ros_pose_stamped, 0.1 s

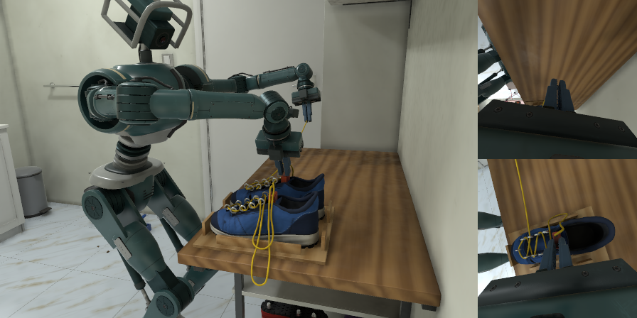R 528 -105 139, -1 47 -88, 100 1 0, 8. L 457 462 184, 20 -42 -89, 98 1 21, 4. Base. Camera 802 -1015 435, -39 88 -27, 92 40 -3
right_pose: {position: {x: 0.5278, y: -0.1055, z: 0.1390}, orientation: {x: -0.682, y: -0.689, z: -0.171, w: 0.174}}
right_gripper: {position: 0.0075}
left_pose: {position: {x: 0.4566, y: 0.4615, z: 0.1842}, orientation: {x: 0.700, y: 0.673, z: -0.076, w: 0.227}}
left_gripper: {position: 0.0041}
base: {forward: 0.0000, left: 0.0000, turn_left: 0.000}

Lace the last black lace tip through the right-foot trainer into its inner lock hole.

right_pose: {position: {x: 0.5272, y: -0.1038, z: 0.1321}, orientation: {x: -0.683, y: -0.689, z: -0.168, w: 0.176}}
right_gripper: {position: 0.0088}
left_pose: {position: {x: 0.4577, y: 0.4673, z: 0.1853}, orientation: {x: 0.700, y: 0.673, z: -0.076, w: 0.226}}
left_gripper: {position: 0.0005}
